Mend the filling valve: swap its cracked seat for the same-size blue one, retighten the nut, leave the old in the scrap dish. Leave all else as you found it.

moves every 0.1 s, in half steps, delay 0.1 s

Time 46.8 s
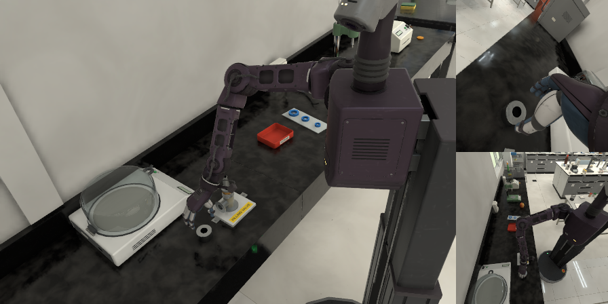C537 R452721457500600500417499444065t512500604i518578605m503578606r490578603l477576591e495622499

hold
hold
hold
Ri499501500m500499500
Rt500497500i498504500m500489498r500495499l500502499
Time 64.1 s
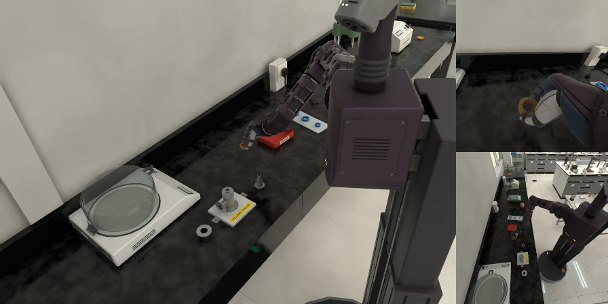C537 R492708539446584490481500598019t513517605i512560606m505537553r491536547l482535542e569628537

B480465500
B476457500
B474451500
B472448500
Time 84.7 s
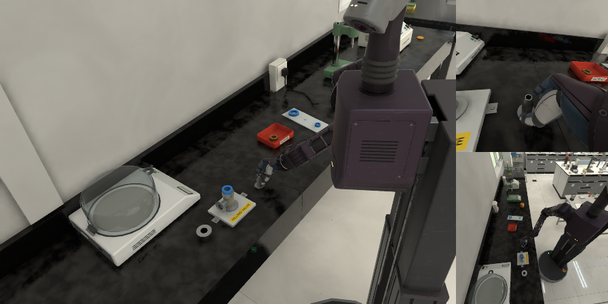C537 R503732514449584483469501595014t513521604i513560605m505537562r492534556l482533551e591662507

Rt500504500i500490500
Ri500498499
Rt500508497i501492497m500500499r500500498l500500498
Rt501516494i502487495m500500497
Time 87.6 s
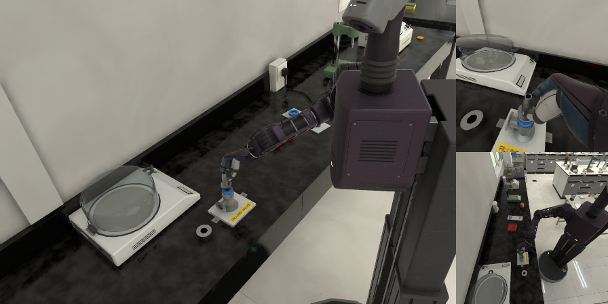C537 R474707489460584464433500575007t512526604i513554605m506538553r491535547l482535543e568661515

hold
hold
R498502499
hold
R498504499
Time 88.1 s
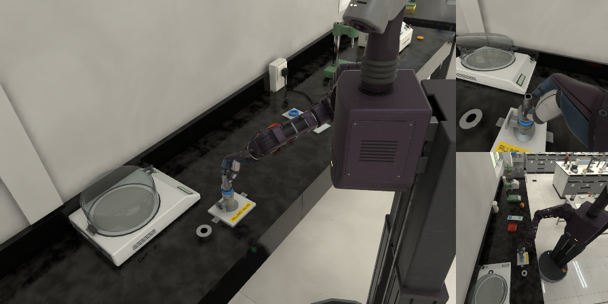C537 R474708489459584464433500575007t512526604i513554605m506538553r491535547l482535543e569662515

R500506500
R500508500
R501508498
R499506497
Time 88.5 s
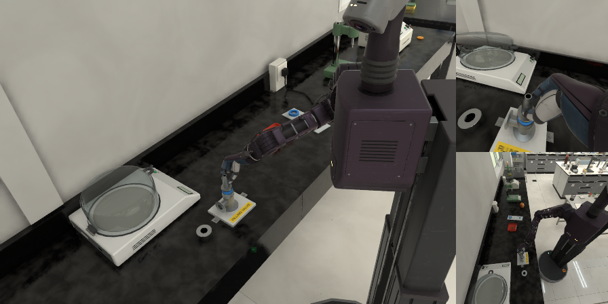C537 R474709490459584464433500575007t513526604i513554605m506538553r491535547l482535543e569662515

R499506497t502513496i502487496r500501500
Rt501504499i501496499
Rt500499500i500501500r500499500
Rt500497500i500503500r500499500
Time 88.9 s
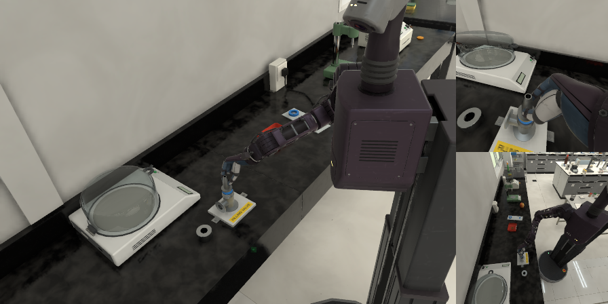C537 R474710490459584464433500575009t513525604i513555605m506538553r491536547l482535543e569663514

Rt500495500i500505500
Rt500491500i500508500m500499504r500500503l500498502
Ri500506500m500500505r500499503l500499502
Rt500496500m500500505r500499506l500498505
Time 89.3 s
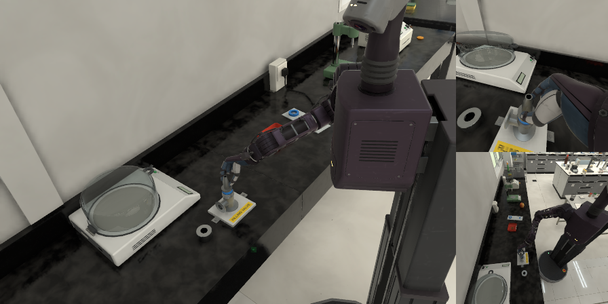C537 R474710490459584464433500575020t513517604i513563605m506537556r491534549l481534544e569663514

Rm500500505l500499502
Rm500499504l501498503
Rm500499503r500500502l501499502
Rr500500502
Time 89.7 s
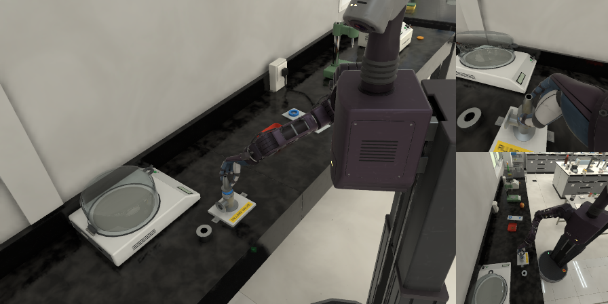C537 R474710490459584464433500575021t513516604i513563605m506536562r492534555l482532549e569663514

hold
Rl500501501
Rm500500501
hold
R499492497t500491500i500509500l500500501e497490508
R499476497
R499456497
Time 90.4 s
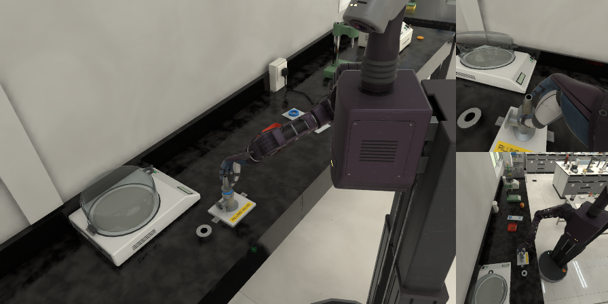C537 R474708490459584464433500575031t512510604i513570605m506536563r492534555l482533550e568661515

R500438500
R499432497
R499432497
R499450497
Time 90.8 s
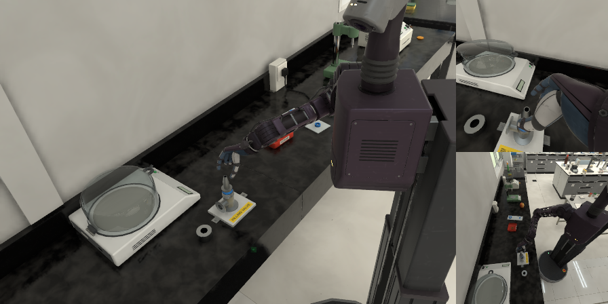C537 R474696490459584464434500575035t512507604i513572605m506536563r492534555l482533550e567656519

R499474497
hold
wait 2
Rt500499500i500501500
Rt500496501i501505501m499501510r500499504l501500501
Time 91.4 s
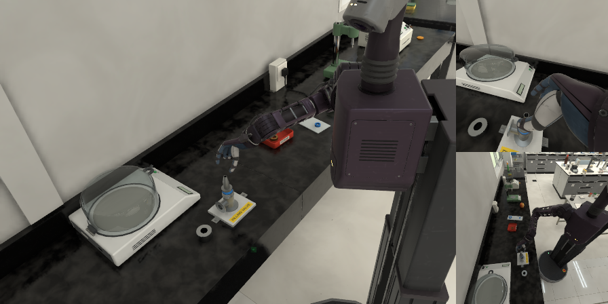C537 R474693489459584464434500575035t512507604i513572605m506536563r492534555l482533550e567655520

Rt500490501i503509501m498512529r500501521l501498511
Rt500486499i504513499m498531539r498522542l499508531
Rt500487498i504510499m499548531r497549541l494535539
R500498500i502507498m500536514r498550524l493552524
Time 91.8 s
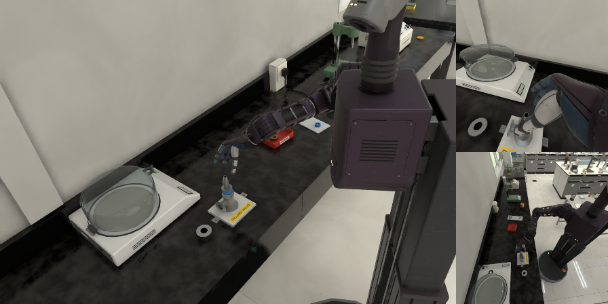C537 R474693489459584464433500575069t512493604i517586605m503564603r489553598l481541583e567655520

Rm500521501r500536505l495543506
Rm500511499r501514499l499523495
R499500497i500501500r500507499l500510496
R495500492503498499500t500505501i500492501m500496500r500497499l501499500
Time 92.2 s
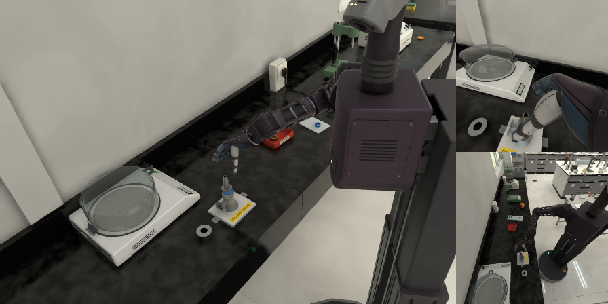C537 R474693490459584464433500575081t512489603i517589604m503588605r489588603l476585587e567655520

R491500485507494497500m500495500r500497499l500498501
R483502475510488495500t500507501m500495500r500496500l500496502
R475504465514482492500t500505501i500499500m500499500r500496500
R469506456515478491500t500511501i500496501m500497500
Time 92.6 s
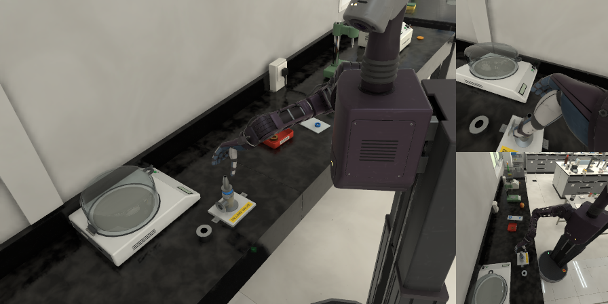C537 R471693486465587467428498570073t512496604i517580605m503583605r489584602l477581590e562657519

R463506450519476488500t500503501i500498501m500499500
R462506445522474488500t500499500i500501500m500499500e430516479
R460508444525472487500t500496499
R462512445523470486500
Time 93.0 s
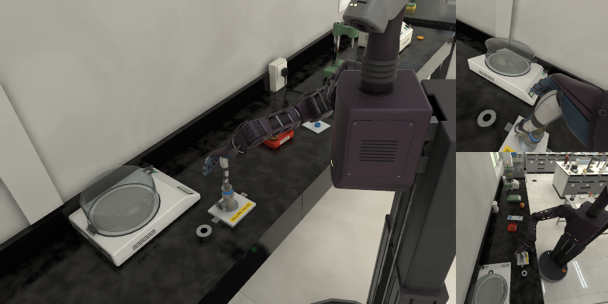C537 R464695476477594474417495556069t512499605i517580606m503581605r489581602l477580590e549661514

R464518449523470486500
R467530448523470486500
R463544446522472488500
R465560447521474490500
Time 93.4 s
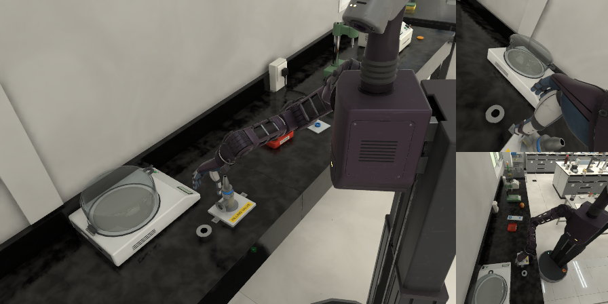C537 R457701467490599486407496537071t512498604i517581605m503581605r489581602l477580590e537664507

R469572452521476490500
R477574462517480492500
R483566470513482494500
R487550480510488495500
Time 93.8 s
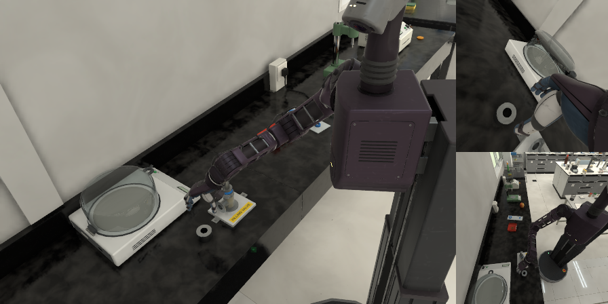C537 R452715459498600497403499523071t512498604i517581605m503581605r489581602l477580590e530668498

R492532486507492497500
R496518491
R499508494500498500500
hold
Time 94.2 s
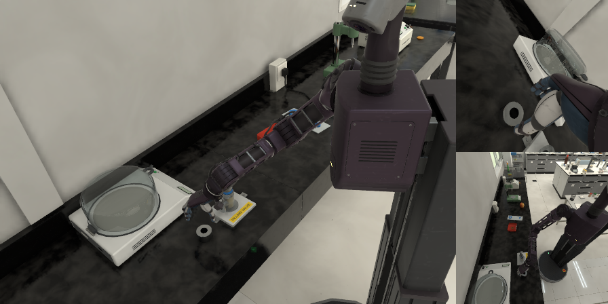C537 R451720458499600500402500519071t512498604i517581605m503581605r489581602l477580590e528669495

R501500498
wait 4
R503498499
hold
hold
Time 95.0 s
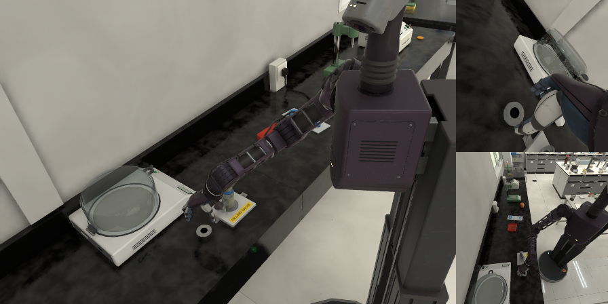C537 R451720458499600499402500519071t512498604i517581605m503581605r489581602l477580590e528669495

R501500498
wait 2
R501518498t500504500i500499500m500499500r500498500l501500500
R502536497t500510501i500496501m500497500l501500500e500504493
R503550495t500504500i500498500m500499500l500501500
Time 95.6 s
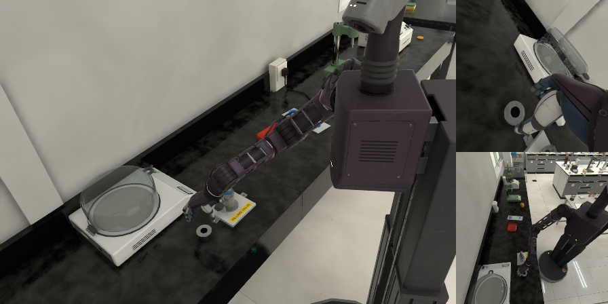C537 R451723458500600499402500519066t512502605i517580606m503580605r489580602l477580590e529669494

R502554497t500498500m500499500l499500500
R502556497
R502552497
R502540497
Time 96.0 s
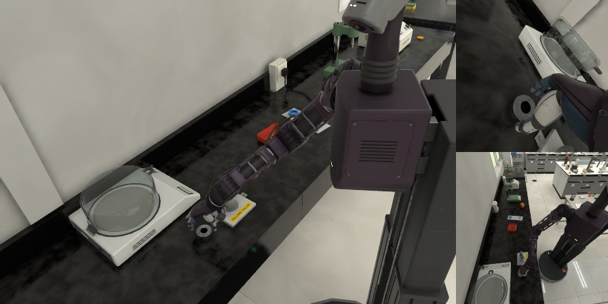C537 R452734458500600499402500519066t512500605i517578605m504580605r489579602l477579590e529672490

R501528498l500502499
R501514498
R501506498
hold
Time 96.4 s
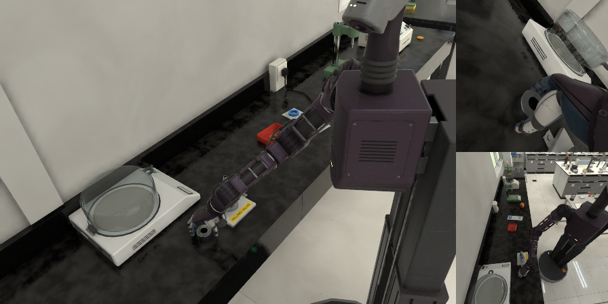C537 R452738458500600499402500519066t512500605i517579605m504580605r489579602l477578590e529673489

Rt500505500i500495500m500494500r500494500l500495501
Rt500511500i500489500m500488500r500488500l500488501
Rt500511500i500489500m500488500r500488500
Rt500510500i500491500m500493500r500495500l500498499
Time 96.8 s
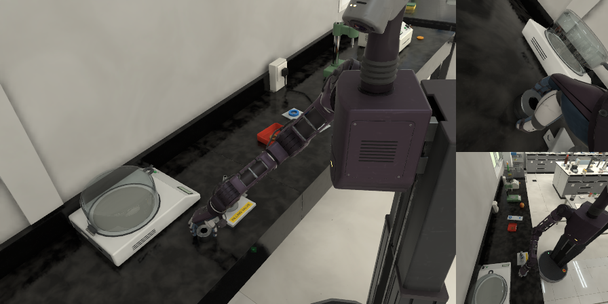C537 R452738458499600499402500519050t512508605i517570606m504570605r490569602l477567592e529673489

Rt501508500i500497500m500499500r500498500l499501499
Rt502523497i500490499m500496499
Rt503536491i500483497m500492498
Rt503535490i499481497m500491498
Rt503536488i499477495m500486497r500496500l500497500
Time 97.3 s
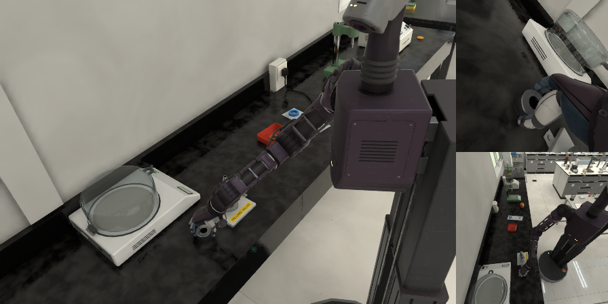C537 R452738458499600499402500519046t513512605i518571605m503571605r490567602l476568591e529673489

Rt502535489i499476495m500485497r500495500l500496500
Rm501485497
Rt502534490r500495499
Rt502531491i500480497m501487497
Rt501528493i499482498m501488498r500497499
R501490498t500525494i499484498m500489498
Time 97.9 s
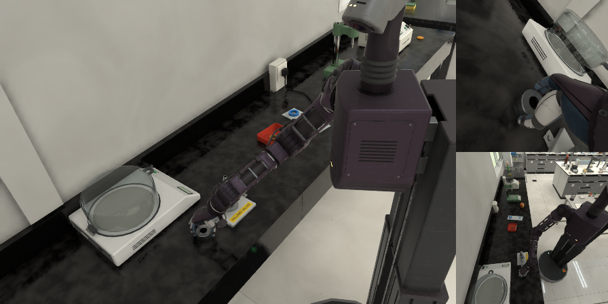C537 R452738458499600499402500519046t513511605i518570605m504570605r489562602l476564591e529673489

R501474498t500524495r501499500
R499450497t500523495m500490498
R499430497
R499412497
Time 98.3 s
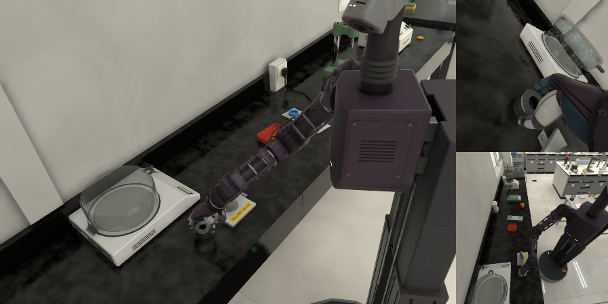C537 R452730458499600499402500519047t513510604i518570605m503570605r490563602l476564591e529671492

R501398498t501527494i499482497m501489498e487472535
R503390502t501530493i499481497m501488498r500498500e485466538
R507386507t502531493e485464538
R519392522501498498500e497462546
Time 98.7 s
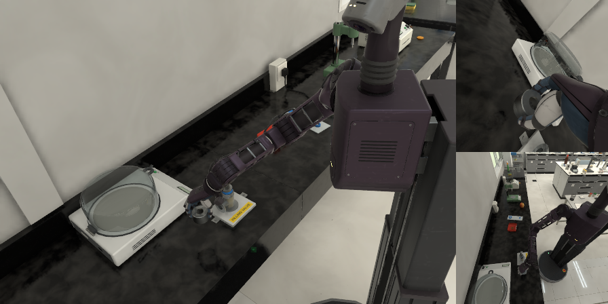C537 R452710458499600499402499519047t512510604i518569605m504570605r489563602l476564591e527665499

R533406542501494498500t502530493r500498500e514456564
R546428562501488498500t501529493i499482497m500489498e533438585
R558454580501484498500e556430595
R562476585501484498500e573434587
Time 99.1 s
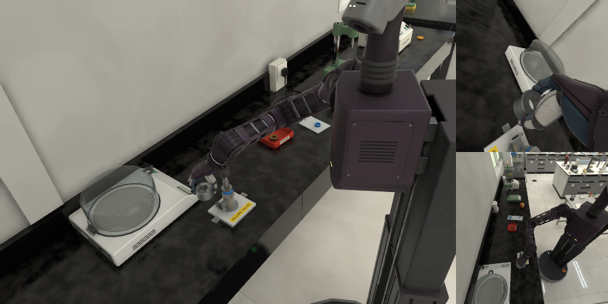C537 R460695470500600500401500513047t512510604i518569605m503570605r489562602l476564591e533655513

R560492581501484498500e580444572
R552498571500486500500t502528494r501499500e574452554
R542500557500490500500i500483498e564462541
R531500541500494500500
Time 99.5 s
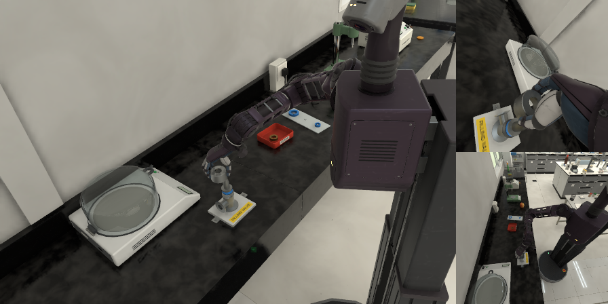C537 R470695484500600500400500503047t512510604i518569605m503570605r489563602l476564591e547645525

R521500527501496498500
R512500515t501527494i499483497
hold
hold
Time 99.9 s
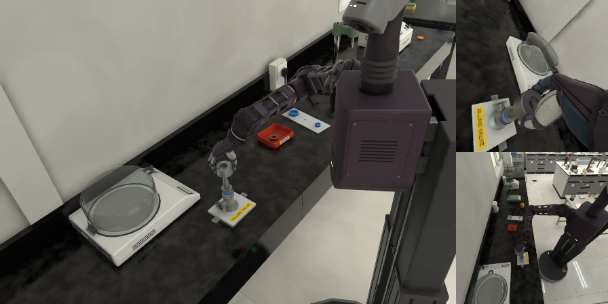C537 R473695488500600501400500502047t512510604i518569605m503569606r490563603l476564591e551643527

R501498498
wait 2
Re496482507
Re487464513
Re481456514
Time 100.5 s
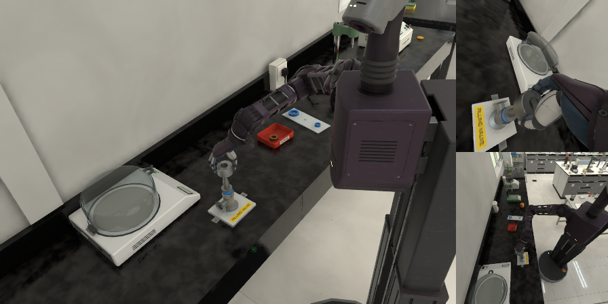C537 R473695488500600501400500502047t512510604i518569605m503569606r490563603l476564591e550639528

Re483458513
Re482458510
Rt503527495i498484498m500490498e483460508
Re481460507
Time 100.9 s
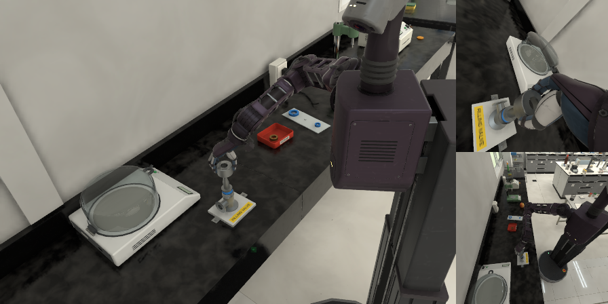C537 R473695488500600501400500502047t512510604i518569605m503569606r490563603l476564591e546632530

Re484464506
Rt502528494e481462504
R499498497500498500500t501530493i500482497m501489498e479460503
Re478464500
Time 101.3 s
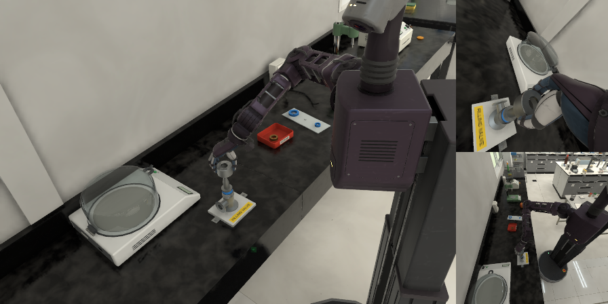C537 R473695488500600501400500502047t513510605i517570606m503569605r490562603l476564591e542625531

Rt501531492i499481497e481466500
Rm500488497
hold
Rt501530492
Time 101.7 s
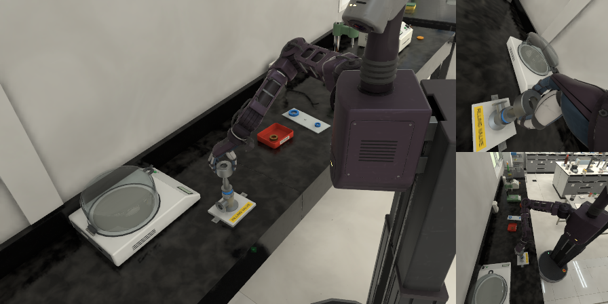C537 R473695488500600501400500501046t513510605i517569605m503569605r490563603l476564591e539620531

hold
hold
R501504498500494500500
R501512498500486500500
R503524499500478500500t500529493i500482497m501489498
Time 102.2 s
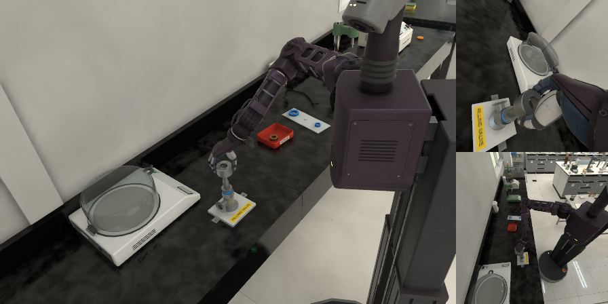C537 R473696488500600500400500498046t513510604i517569605m503569605r490562603l476564591e540621531

R503530499499472502500
R502538497499466502500
R502540497500460500500t501528494e484500495
R502534497500458500500t501527494i499483497e475486494
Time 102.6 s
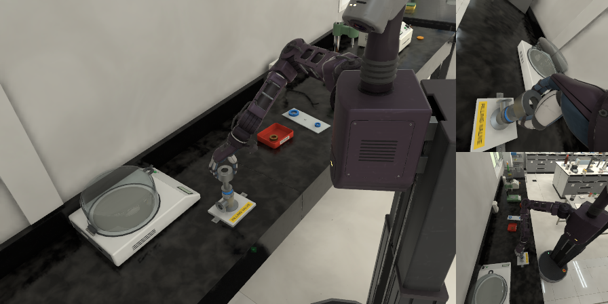C537 R473703488500600500402500478047t512510604i518569605m504570606r490563603l476564591e538622530

R501524498500458500500
R501520498500458500500t501526495i499484498m501490498
R501518498500460500500
R501512498500466500500
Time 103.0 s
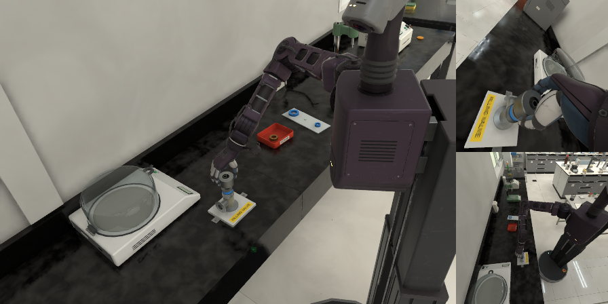C537 R474708488500600500413500451047t512510605i518569605m504569606r490563603l476564591e531617528

R500508500500476500500
R500506500500480500500t502528494r500499499
R499506497500482500500t502529493i499483497
R501508498502478501500t503530493m500489497r500498499
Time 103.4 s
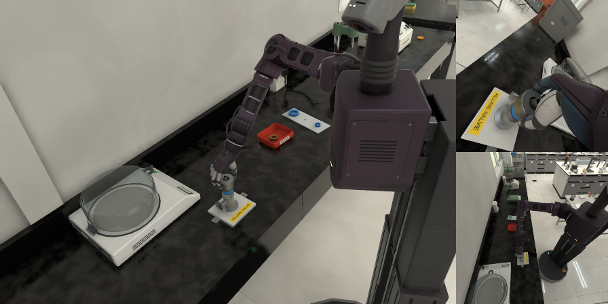C537 R473710489500600499422499437047t512510605i518569606m504569605r489563602l476564591e524613524

R504512498502470501500
R506516499501464498500t503531492i499482497
R503516499499464497500
R501512498501470498500e493516493
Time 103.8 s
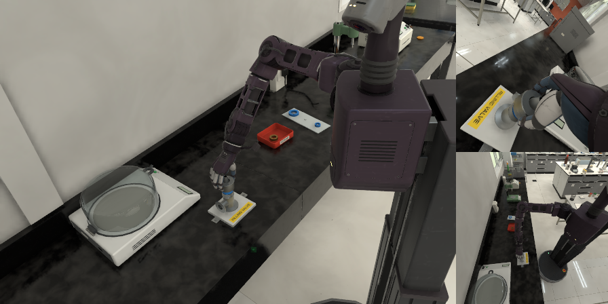C537 R474713489500600500437500422046t512510604i518569605m504569605r489562602l476564591e521615522

R501508498500478500500e498514496
R501504498502472501500e496512495
R502502497499450502500t502529493i499483497m500489498r501498500
R501498498500428500500e484528485
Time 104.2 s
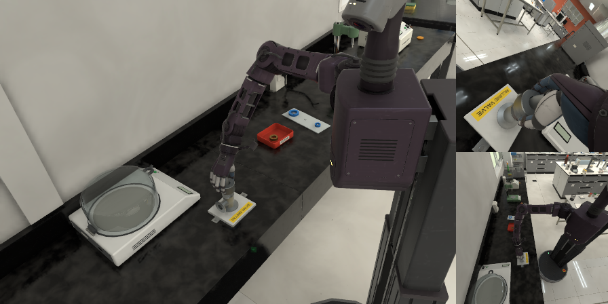C537 R474715489500600500454500411046t512510604i518569605m504569605r489562602l476564591e519618521

R500498500500418500500t502528494m500490498e483540482
R500498500502418501500i499484497e482546479
R500498500502416501500t502527494e476544471
R503498499500418500500
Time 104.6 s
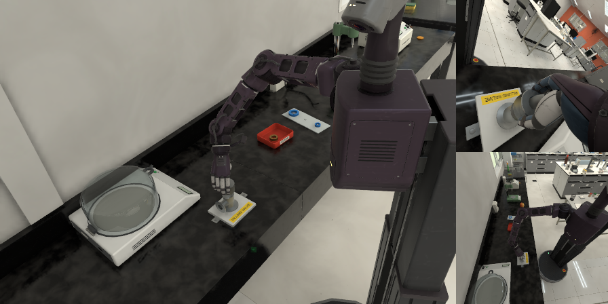C537 R473715489500600499506499400047t513510605i517569605m503569605r490562602l476564591e515626516

R503498499501416498500
R501496498500418500500
R498496496502422501500
R499498497500438500500
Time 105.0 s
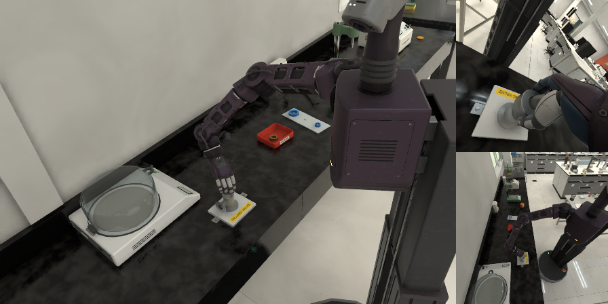C537 R473715490500600499558499419047t513510605i517569605m503569605r490562602l476564591e507630507

R499498497500466500500
hold
hold
hold
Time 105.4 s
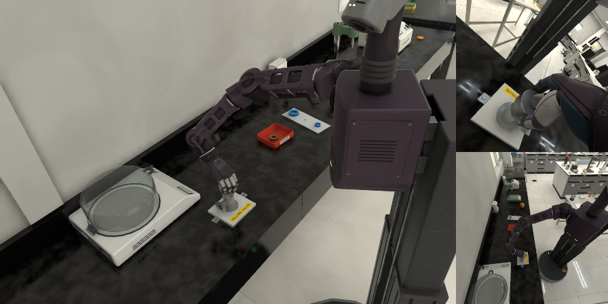C537 R473715489500600499574499433047t513510605i517569605m503569605r490562602l476564591e505630504

R502500497
R502504497
R502508497
R501508498
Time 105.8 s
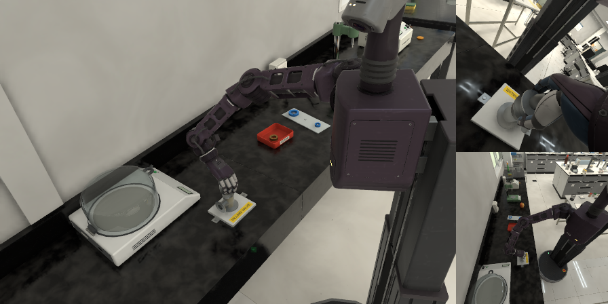C537 R473716489500600499574499433047t513510605i517569605m503569605r490562602l476564591e505631504

R501508498
R501506498t500527494i499484498m501490498
R501506498
R501498498
